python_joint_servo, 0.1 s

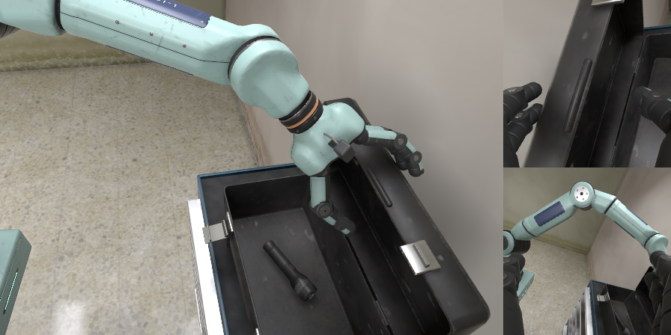R joints -8 -12 -18 109 16 115 -68, 367 -158 521, 0 98 -19, 95 6 31, 152, tips 0 -92 177, 15 90 178, -15 90 178. L joints -16 33 -9 74 -8 33 15, 846 117 329, 71 -30 -64, -70 -45 -56, 114, tips 0 69 176, 15 -67 178, -15 -68 178. Torso joints 588. Camera 576 -213 794, 13 64 -76, 99 -10 8
right.servo_j([-0.137, -0.206, -0.311, 1.909, 0.287, 1.999, -1.190])
right.gripper.move(0.152)
right.move_thumb(0.000, -0.092, 0.177)
right.move_index(0.015, 0.090, 0.178)
right.move_middle(-0.015, 0.090, 0.178)
left.servo_j([-0.288, 0.583, -0.151, 1.290, -0.141, 0.570, 0.260])
left.gripper.move(0.114)
left.move_thumb(0.000, 0.069, 0.176)
left.move_index(0.015, -0.067, 0.178)
left.move_middle(-0.015, -0.068, 0.178)
torso.move(0.588)

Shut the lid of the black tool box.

right.servo_j([-0.136, -0.208, -0.310, 1.910, 0.288, 1.997, -1.188])
left.servo_j([-0.354, 0.460, -0.193, 1.483, -0.160, 0.501, 0.326])
left.move_middle(-0.015, -0.066, 0.178)
